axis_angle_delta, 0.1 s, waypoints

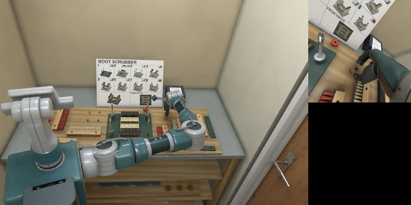R 468 -606 71, 0 0 -100, 93 -37 0, 34, tips 15 22 124, 24 71 125, 7 71 125, -10 40 66, -21 39 59. Base. Camera -437 -106 996, 70 -32 -64, -36 -93 7

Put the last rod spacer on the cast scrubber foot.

position: 0.0 0.0 -2.1; rotation: 0.68 -0.67 -0.31 0.6; gripper: 3.3; thumb: 0.1 0.1 -0.1; index: 0.0 0.0 0.0; middle: 0.0 0.0 0.0; ring: 0.0 0.0 0.0; little: 0.1 0.1 0.0
base: 0.0 0.0 0.0
